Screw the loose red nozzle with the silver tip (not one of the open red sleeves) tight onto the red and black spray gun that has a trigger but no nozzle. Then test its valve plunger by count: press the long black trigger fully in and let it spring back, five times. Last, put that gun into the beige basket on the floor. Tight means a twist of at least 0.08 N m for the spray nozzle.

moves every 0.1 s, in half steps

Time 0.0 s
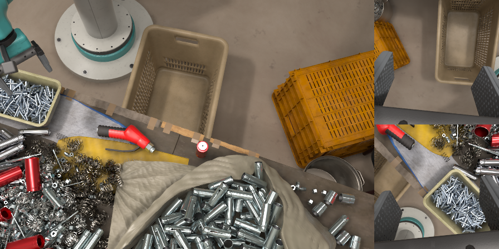C573 R406708343521589460420492440094 L529713408498589455407515534094

R500500500500500500460 L500500500500500500462
R508500489497498497500 L498502482494498503500
R519502469491494492500 L493504452487496507500
R534504447487490487500 L489506417479494510500
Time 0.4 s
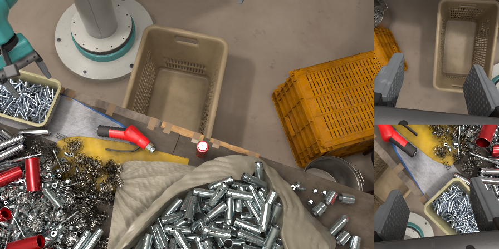C573 R409709338526586457422493438069 L528713401496586449406514531067

R550504431483486483500 L487508390471490513500
R557508430481484479500 L488510383469486512500
R554512438484482479500 L490508390472484509500
R551512447487480479500 L491508400473484508500
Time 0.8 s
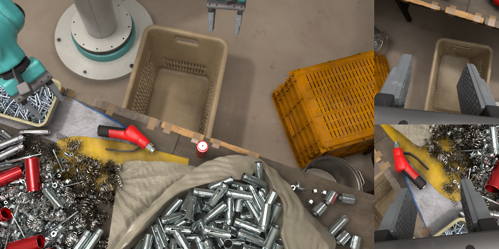C573 R421711324544576452430495429054 L526715376496573432402511518056

R556520451488474478500 L490512393472482506500
R561530456491470478500 L488514386472478506500
R555536469495470479500 L490518396475478506500
R545538482500472480500 L490520407479478505500
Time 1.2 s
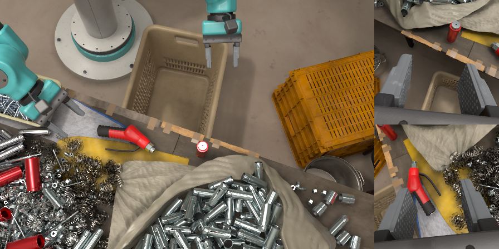C573 R433718316564565460446501416054 L523719353505559419400509500056

R538540489503474483500 L489520414480478503500
R531548499504474487500 L487526421486476503500
R527550507505474489500 L486528425489476503500
R524552509505474489500 L482532424492476503500
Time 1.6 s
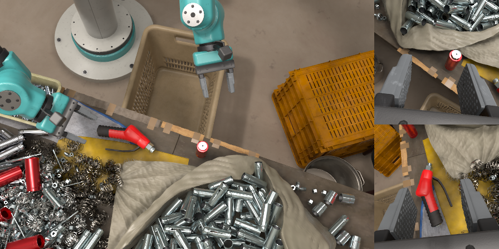C573 R440728316576560476464509407054 L520725336519550415402506481056

R523568514507472490500 L475550417494474506500
R522578521510474490500 L470562418496472507500
R517578519510478493500 L466568426497476506500
R514564517507484496500 L468562441499482504500
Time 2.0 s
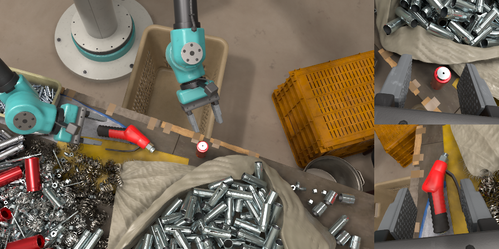C573 R444744320583556494482516403054 L514739319533549419407501463056

R510550510504490499500 L475552459500490503500
R509536506 L483540472500496503500
R504520504 L491520486
R501506501 L499506496
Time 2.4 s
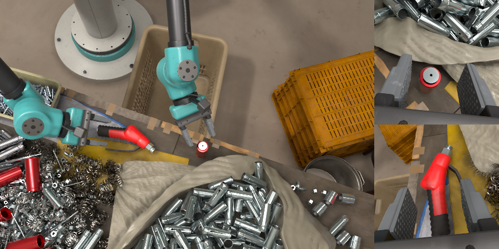C573 R446751322583556497485518403054 L510746314535550421408500460056

hold
L500500500
R501504501 L500504500
R503524511 L501524501
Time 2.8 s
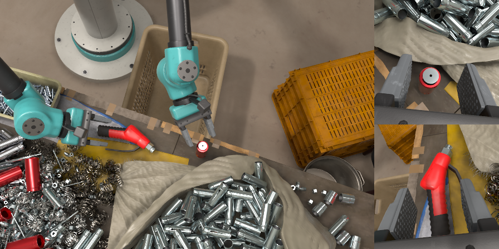C573 R446752322583556497485518403054 L510747314535550420408500460056

R505548521500502500500 L504546501
R506560523501504499500 L506556494
R505560518 L507554487
R502556513 L507548484
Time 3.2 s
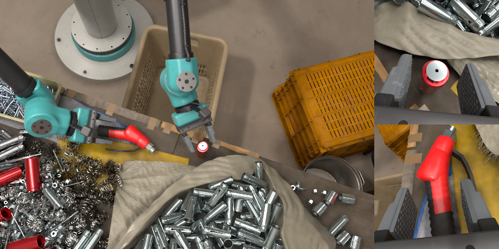C573 R447765326583555496483518403054 L512758312534550420408500460056

R499546510 L508540483
R500534508 L507528484
R500526506 L505522489
R500516503
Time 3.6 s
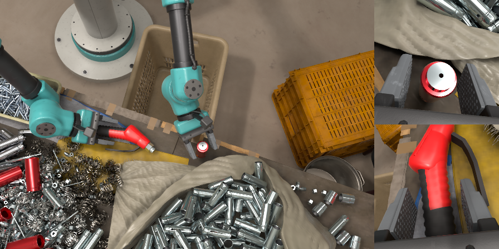C573 R447772328583555496483518403054 L513765310535550421408500460056

L500502497
hold
hold
R500500500500500500460 L500500500500500500460
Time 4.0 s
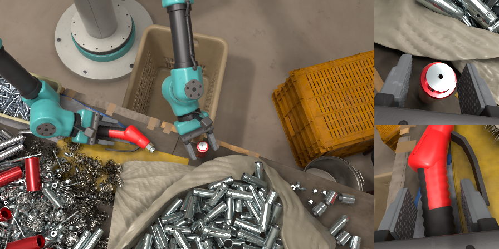C573 R447772328583555496483518403054 L513764309535550420408500460056

R500500500500500500460 L500500500500500500460
R500500500500500500460 L500500500500500500460
R500500500500500500460 L500500500500500500460
R500500500500500500490 L500500500500500500464
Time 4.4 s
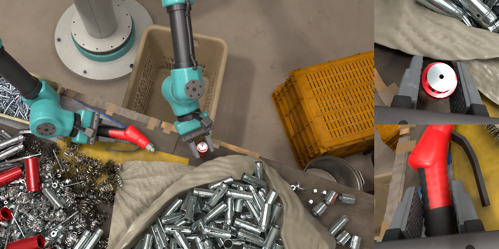C573 R447772328583555496483518403037 L513764309534550420408500460034

R500500500500500500490
R500500500500500500490
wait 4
R503480500 L501472501
R504456499500498500500 L503440506500500503500
R511430497497494497500 L507410515496498510500
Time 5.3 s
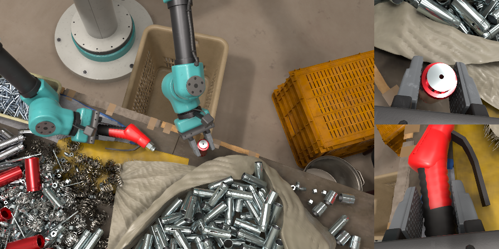C573 R448767328583556496484518403037 L513758310534550420408499460034

R518416495494488492500 L513398527492498517500
R528414497490480487500 L513390538485500530500
R532422498488474486500 L511400546482500541500
R525448500491478489500 L506434537486498534500
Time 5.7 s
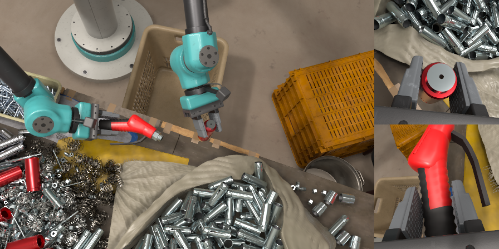C573 R453750327587550505499512401037 L516735317525548416411476460034

R511474500496488493500 L500470520493500521500
R506490500499492496500 L499488510497500514500
R507490501497494497500 L502486510497500511500
R506490503497494497500 L499488510497500511500
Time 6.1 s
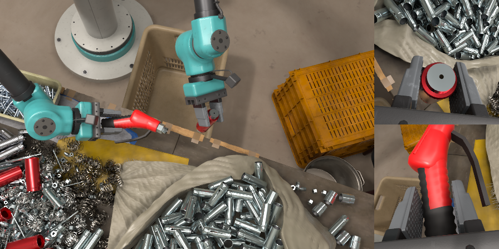C573 R455746327588547511507510401037 L516730321519548414416463461034

R506490503497494497500 L500484511496500513500
R504490501499492496500 L500486511496500513500
R504490501499492496500 L499488510496500510500
R504490501497494497500 L499486510496500510500
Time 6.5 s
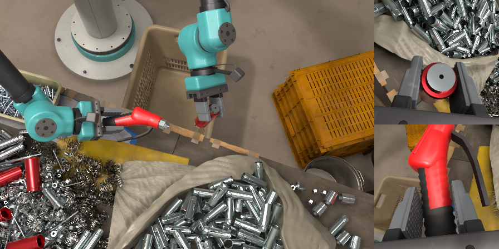C573 R456744328588545515513508401037 L516727323515547413420455462034

R507490501497494497500 L499486513497500511500
R507490501497494497500 L499490513497500511500
R506488503497492497500 L500486511497500514500
R510480507494480494500 L495468528496500533500
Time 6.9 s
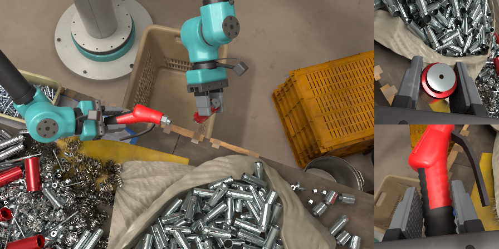C573 R458741328588544518518505402037 L516724326511546412424446463034

R514472514490466490500 L487448551494502555500
R512472520489460492500 L481438568497502569500
R506480523490458496500 L476444580501502576500
R500488520491462497500 L472452575505502569500
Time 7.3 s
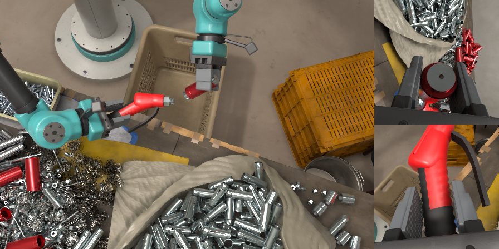C573 R460736332581543540545496411037 L512712339489543410458416465034

R496496516496468499500 L469464561508502558500
R493496513496474499500 L468472550506502545500
R495500511497480500500 L468482536506502534500
R496498507499488501500 L476492519505502518500
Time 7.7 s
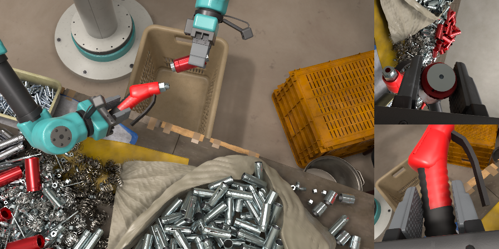C573 R459735335572544554562493422037 L505706350474541413488409461034

L490496507502500507500
R500500500
hold
hold
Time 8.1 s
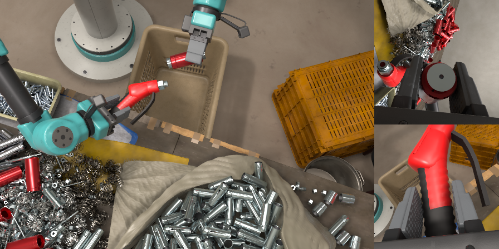C573 R459736336570545555564494423037 L504705351472541413491409460034

L507522501500496497500
L516550504500492494500
L520568505498488493500
L520568508498486493500
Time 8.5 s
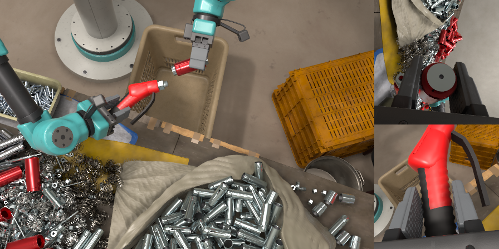C573 R459736336570545555564494423037 L507716352480542411490409460034

L513564510498488493500
L503556508497490494500
L492540506499494496500
L484520502499496499500
